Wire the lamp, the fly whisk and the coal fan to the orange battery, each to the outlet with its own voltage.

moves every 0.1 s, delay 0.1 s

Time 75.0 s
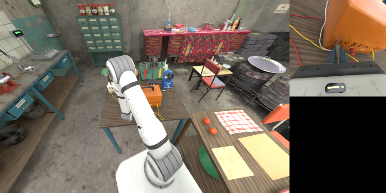C545 R487678392524558578586450511012e478552338

hold
hold
R501500499500500500510
hold
hold
hold
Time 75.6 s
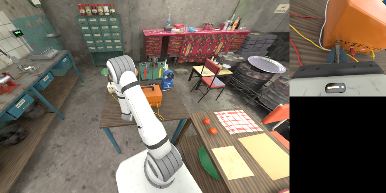C545 R487679392524558578586450511018e478552338

hold
hold
R498497498
R495491497
R492481494
R489469492500501500500
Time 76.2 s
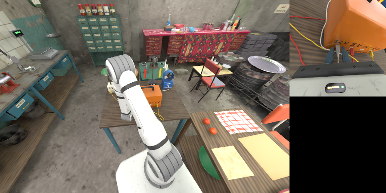C545 R486676391524558578586450511022e478551336

R489459491500501499506
R492453493
R497451495499501500521
R501450496
R503449496500501501520
